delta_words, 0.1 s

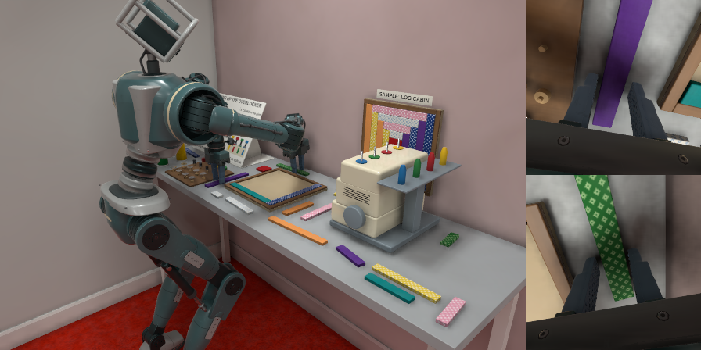R 131 592 1574, 9 99 7, 74 -12 66, 32. L -191 588 1478, 0 100 -1, 64 -1 -77, 34. Base. Camera 610, -1 36 93, 100 3 0

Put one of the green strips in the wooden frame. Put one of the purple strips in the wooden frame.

R up 1 tipaway 0 L down 5 tipaway 0 B500500500
